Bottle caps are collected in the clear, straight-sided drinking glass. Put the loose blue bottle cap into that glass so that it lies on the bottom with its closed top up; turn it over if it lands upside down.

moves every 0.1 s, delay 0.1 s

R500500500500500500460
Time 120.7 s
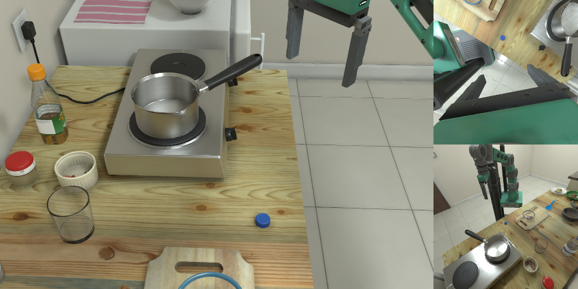C541 R543610425500600500433500574110e577572344

R499503499500503500460
R497508498500507500460
R493518494500511500500
R489528491500514500460
R485539487500516500460
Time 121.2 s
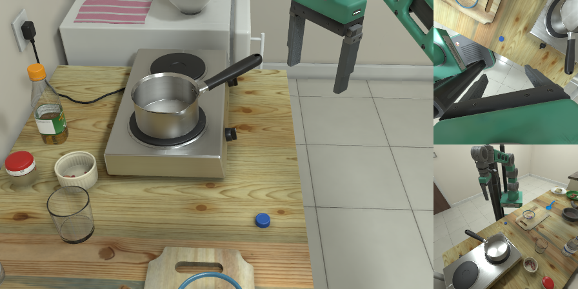C541 R542614424500600500441500581093e577571343

R482547485500518500463
R481553483500519500500
R480555483500521500500
R479554483500521500500
R479554483500521500500
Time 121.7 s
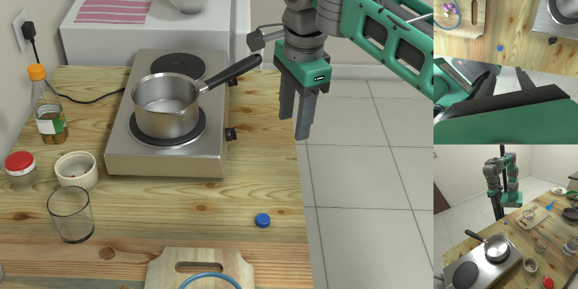C541 R533638417501600500469500595052e578571336

R481554483500522501500
R483553485500522501500
R486552488500521501500
R489551491500520500500
R493547494500518500500
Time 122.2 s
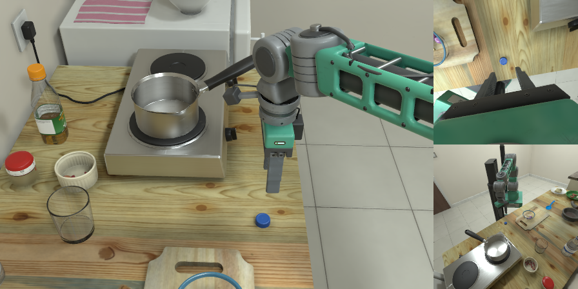C541 R524664410500600500505500600052e576573336

R496543497500517500500
R498535499501515501500
R499524499501513501500
R500513499500509501500
R500505500500505500500
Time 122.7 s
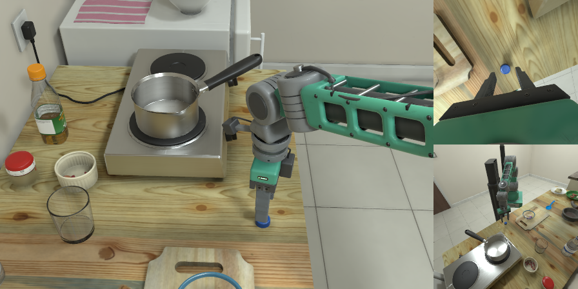C541 R523681408500600500530500595052e573576339

hold
hold
hold
R500503500
R500507500
R500513500
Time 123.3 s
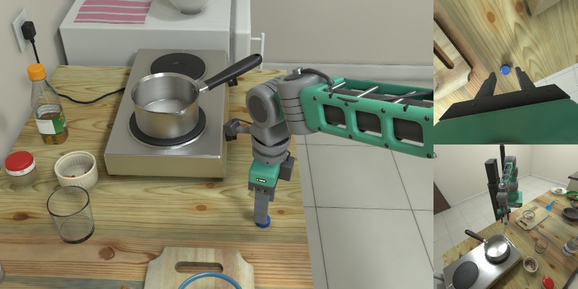C541 R523683408500600500533500595052e572576340

R499516500
R500515500
R499511500
R500506500
hold
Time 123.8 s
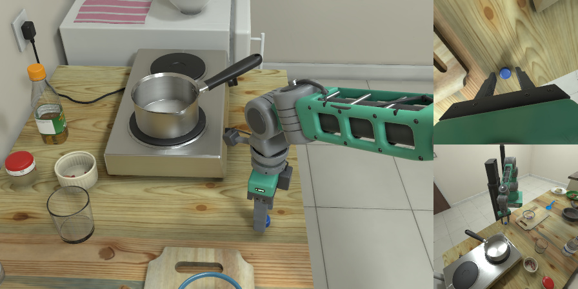C541 R522689408500600500533500595052e571577342

hold
R500500500500500500476
hold
hold
hold
hold
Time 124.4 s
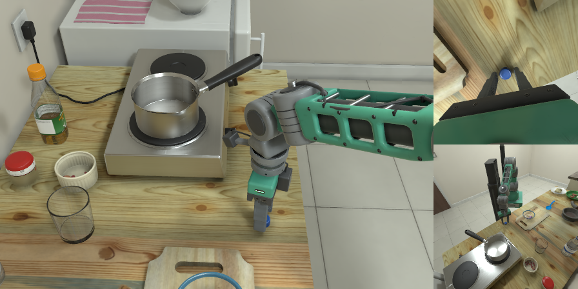C541 R522689408500600500533500595039e571578342

hold
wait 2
R500498500
R500492500e501493499
R500485500e501485500
R500477500e501478499
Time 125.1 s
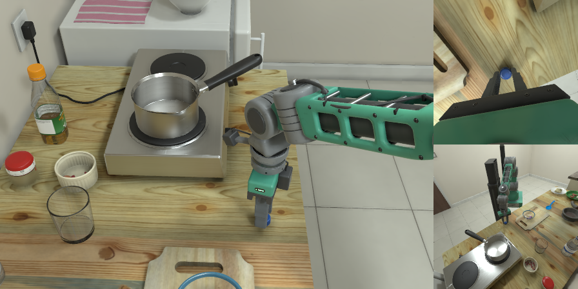C541 R522687408500600500533500595031e571577342

R500472500e501476498
R500472500e501476498
R500475500e501477499
R500481500e500479501
R500480500e500479500
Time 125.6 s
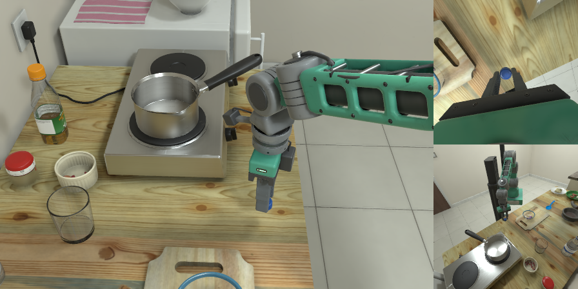C541 R522675408500600500533500595031e571566341

R500479500e500478500
R500478500e500477500
R500477500e500477500
R500477500e500477500
R500479500e500478500
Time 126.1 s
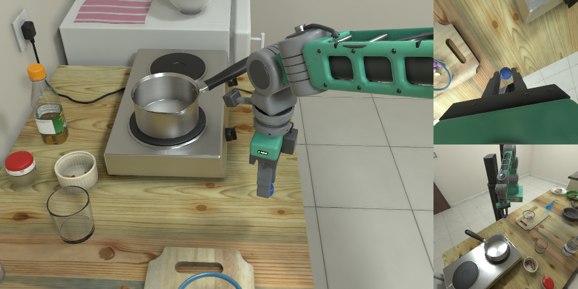C541 R522665408500600500533500595031e571555342

R500485500e499480502
Re499488502
hold
hold
hold
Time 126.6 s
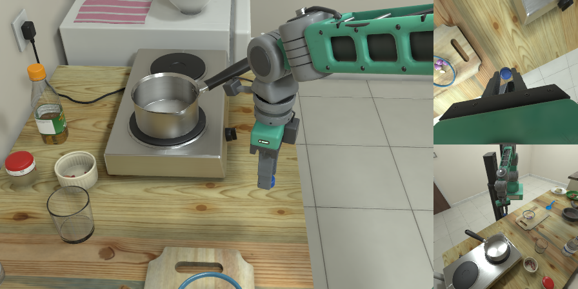C541 R522660408500600500533500595031e571548342

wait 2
R495499500501500501500
R488499499501500502500
R477500499501500502500
R466500498501500502500
R455500498501500503500
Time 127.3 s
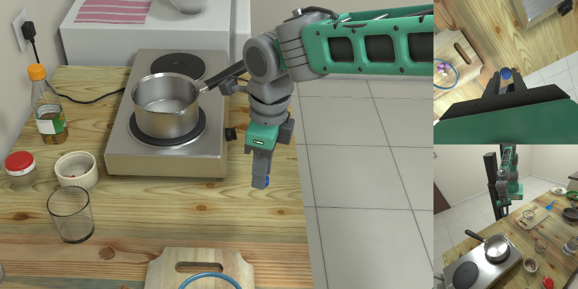C541 R518660408498600501533500595031e570548342

R447499497501500503500
R444500497501500503500
R442500497502500503500
R443500497502500503500
R443499497502500504500
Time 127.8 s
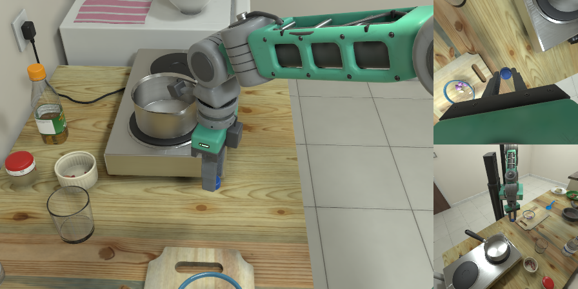C541 R494660407495600503533499594031e559553347

R442500497501500504500
R443500497501500504500
R443500497501500503500
R443500498502500503500
R443499498502500504500
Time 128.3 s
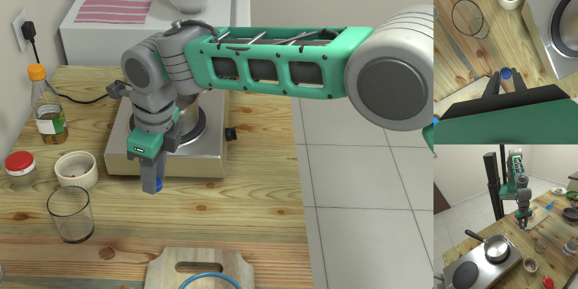C541 R466660406491599505533498594031e544563351

R443500498502500504500
R443500498502500504500
R445502498
R452504498501500503500
R459507498501499503500
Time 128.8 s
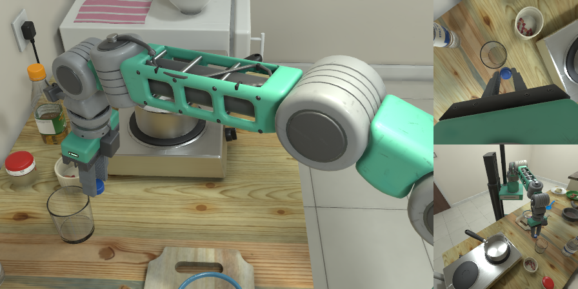C541 R439660405486599508533497594031e528580354

R472507500502500504500
R482506500
R491503500
hold
hold
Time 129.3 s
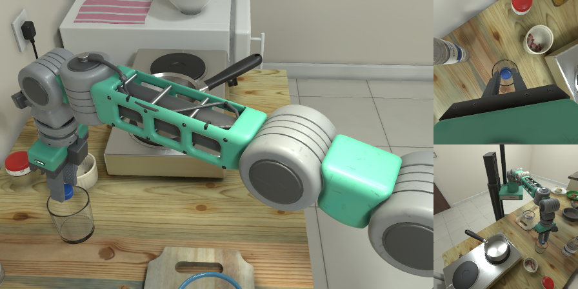C541 R426663404483598509533497594031e520596355

R501499501500500501500
hold
hold
hold
R499506500
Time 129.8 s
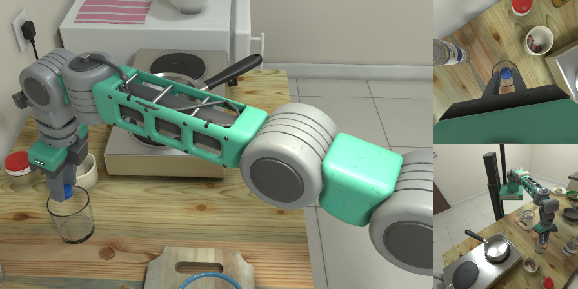C541 R426663405482598510533497594031e521595355

R499512500
R499521500
R499525501500500499500
R500529500
R500529500
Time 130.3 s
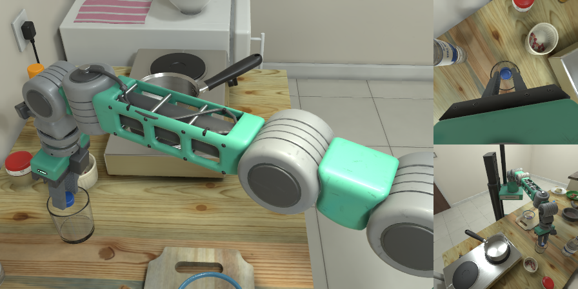C541 R426669405482598509533497594031e520598355

R500527500
R500525500500500500500
R500520500
R500514500500500500503
R500507501
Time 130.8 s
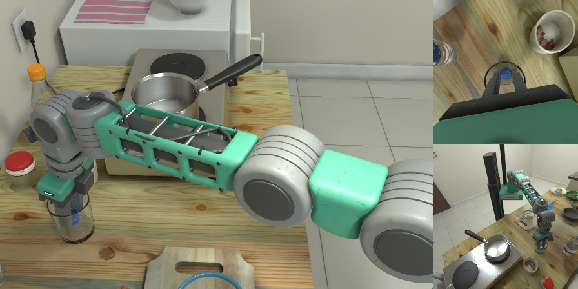C541 R426682405483598509533497594031e519604355

R500505500499500499497
hold
R501504500500500499500
hold
R500498500
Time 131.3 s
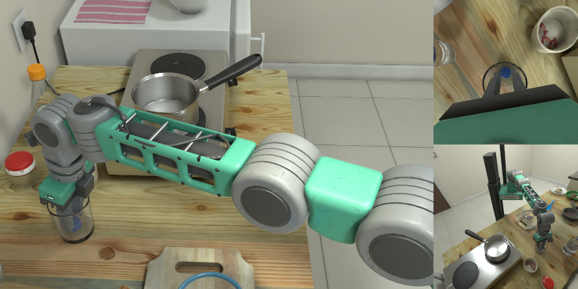C541 R426684405484598508533497594028e518607356

hold
hold
hold
R500495500
R500488500500500501500
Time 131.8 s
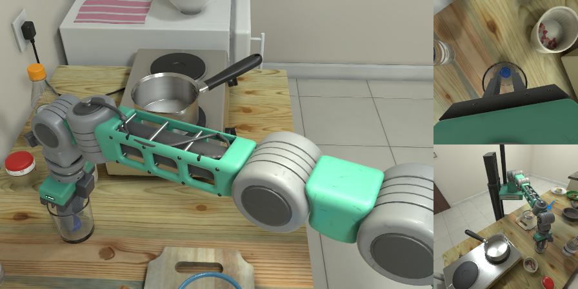C541 R426684405484598509533497594028e519607356

R500477500
R500467500
R500461500
R501457500501500501537
R504454498
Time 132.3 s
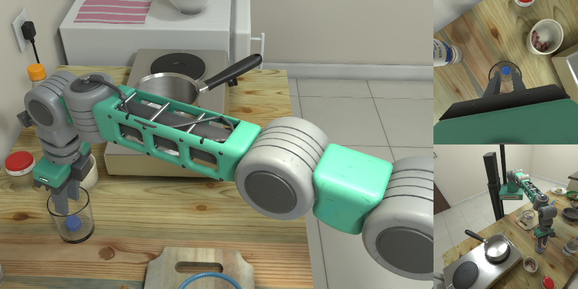C541 R426671405483598509533497594028e519601355

R509456495
R515462492
R518468490
R517476491
R512485494
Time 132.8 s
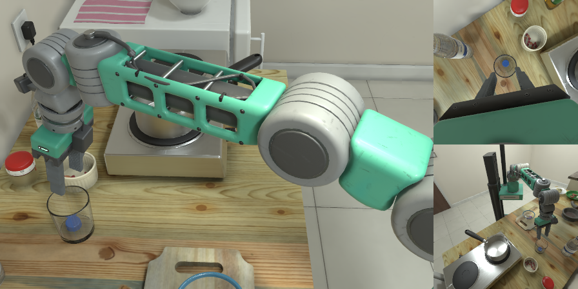C541 R431652402481598510533496594054e525582352

R506494497
R502497499
hold
hold
hold
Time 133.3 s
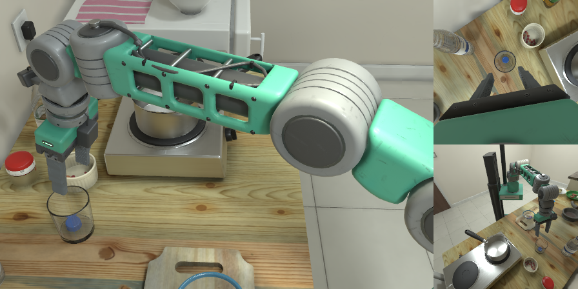C541 R433649401482598510533497594065e528577351

hold
hold
hold
hold
hold
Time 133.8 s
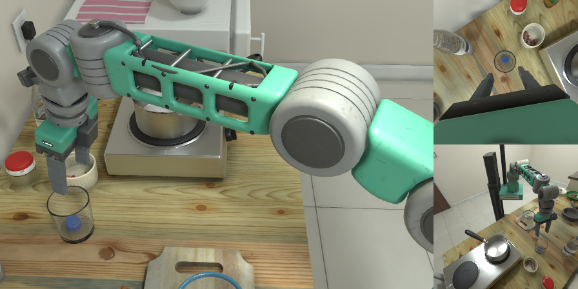C541 R433649401482598510533497594065e528577351

hold
hold
hold
hold
hold
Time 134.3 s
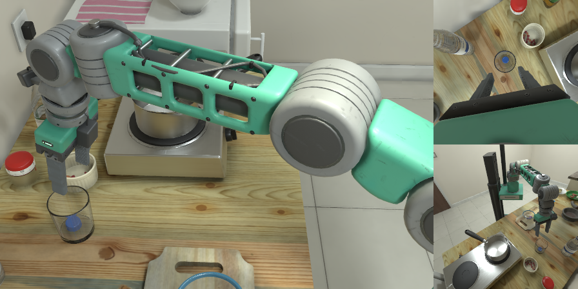C541 R433649401482598510533497594065e528577351

done
